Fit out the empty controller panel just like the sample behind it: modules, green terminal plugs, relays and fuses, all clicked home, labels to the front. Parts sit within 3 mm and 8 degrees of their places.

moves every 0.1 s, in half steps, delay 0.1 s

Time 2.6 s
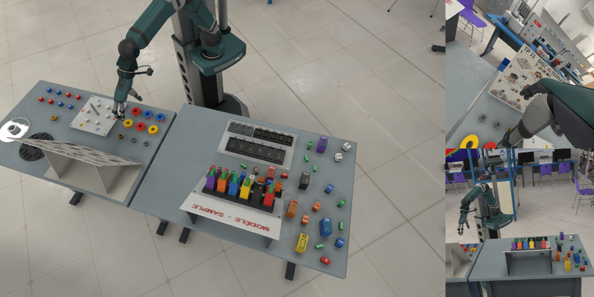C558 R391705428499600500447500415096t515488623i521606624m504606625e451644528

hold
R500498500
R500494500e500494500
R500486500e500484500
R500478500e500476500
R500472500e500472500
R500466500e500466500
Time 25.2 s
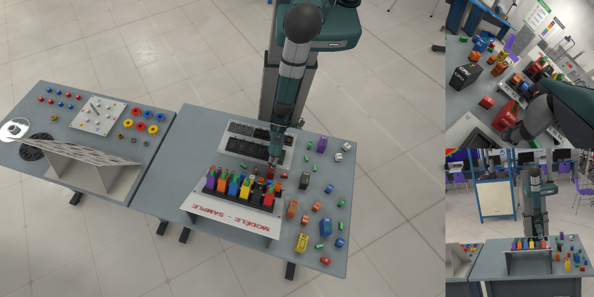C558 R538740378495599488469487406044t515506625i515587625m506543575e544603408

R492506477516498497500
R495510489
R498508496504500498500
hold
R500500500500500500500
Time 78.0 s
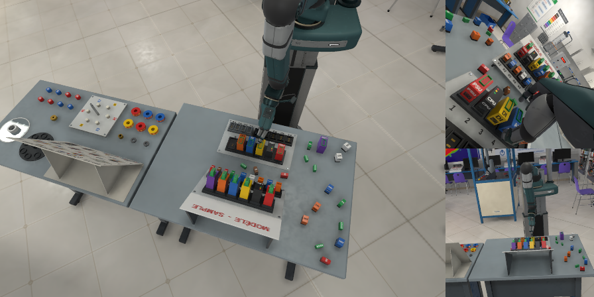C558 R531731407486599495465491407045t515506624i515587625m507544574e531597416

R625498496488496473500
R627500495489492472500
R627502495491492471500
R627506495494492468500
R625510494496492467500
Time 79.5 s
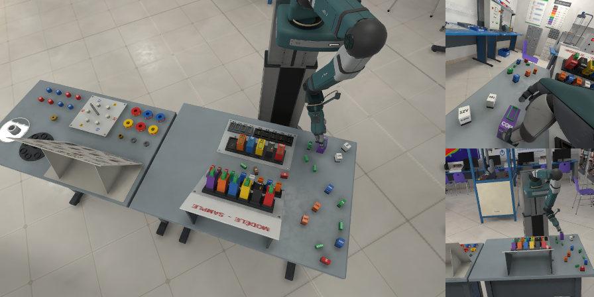C558 R595740405541590486467500406045t515506624i515587625m507544574e587615403

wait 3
R502510499t500506500i500495500
R504522500
R504528500500498500500t500505500i500495500
R505524498t500504500i500495500
R504518498t500504500i500495500
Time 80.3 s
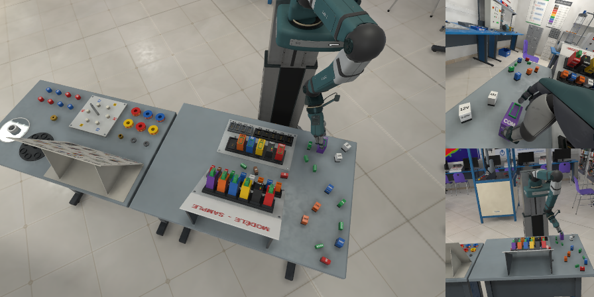C558 R596744405541590486468500405037t515511624i515583625m507544574e588619402

R502510499i500495500
Rt500500501i500499500
Rt500504500i500495500m500500499
R500504500m500500497
R500504500501498502500t500506499i500494499
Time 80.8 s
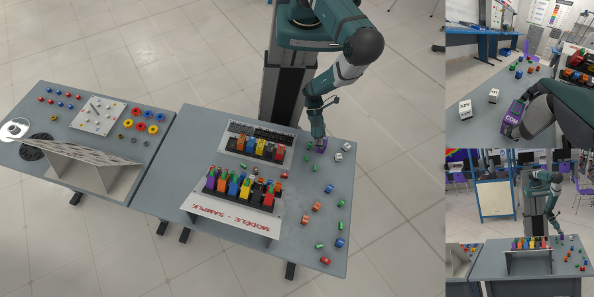C558 R596747404542590486468500405033t515513625i515579626m507544573e588621402

R502504499504486514500m500500497
R505502496505472526500m500500497
R505502496506464532500m500500497
R505502498506460532500
R506502499503460531500t498505500m500500498
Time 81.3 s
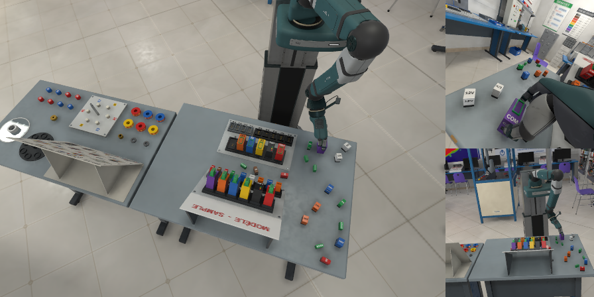C558 R596747404526596496488499401033t516513624i515578625m507544568e589616403

R508502499501458530500
R508502499498456529500
R506502499496456530500
R505502502494456529500
R505504502491456528500
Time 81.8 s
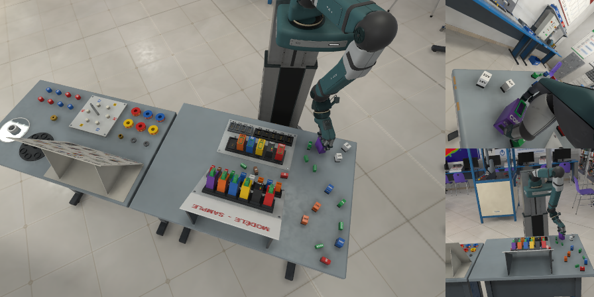C558 R596747404500600500526500403033t515513624i515578625m507544567e592611404

R506504504488456527500
R506504504488456527500
R505504506486458526500
R504504505481458526500
R503506507478460525500
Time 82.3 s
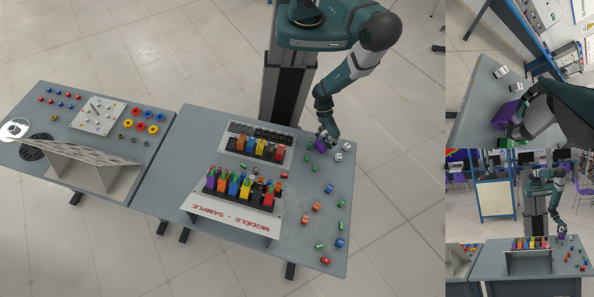C558 R597748404479596484561500421033t515513624i515578625m507544567e596612405

R503506507478462523500
R502504505480470520500
R502504504484478514500
R501504502491488509500
hold
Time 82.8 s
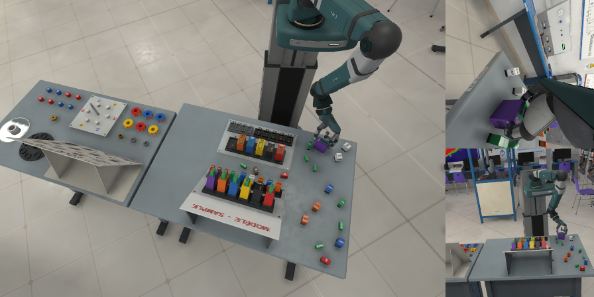C558 R597748405470587461580500440033t514513624i515578625m507544567e600620406

R501502502498498501500
hold
hold
R498488496t501508499i502493500
R495470494500502500500t501515498i502486499
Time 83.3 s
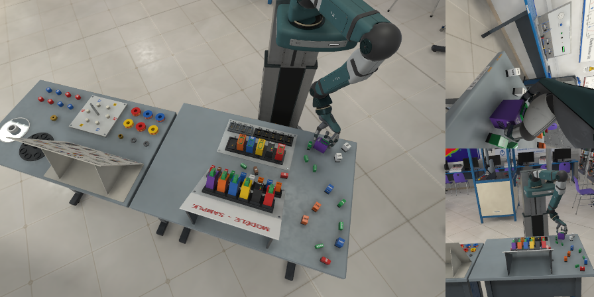C558 R597748405470587460580500441033t514513624i515578625m507544567e600620406

R485452487500506500500t501522496i502479496m500500499
R472440482502512499500m500501498
R448432473502520499500t502523496i502478495m500500497
R422430469502530499500m500501498
R396440475503538497500i502478496m500500498
